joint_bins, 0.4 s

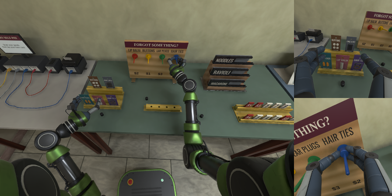R joints 4 14 100 71 -36 42, 768 -221 211, 99 -15 -2, -15 -95 -26, 12, tips 0 -14 143, 12 15 146, -12 15 146. L joints 38 -17 137 80 -88 38, 486 281 182, 98 -8 -17, -9 -100 0, 90, tips 0 54 146, 12 -53 147, -12 -53 147. Torso joints 506. Base. Head -3 54. Camera 106 -4 703, 59 -3 -81, -5 -100 0

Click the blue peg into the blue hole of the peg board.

128 128 128 128 128 128 41 128 125 128 128 131 128 128 131 128 128 128 128 128 128 128 136 128 119 128 128 135 128 128 135 128 128 128 128 128 128 128
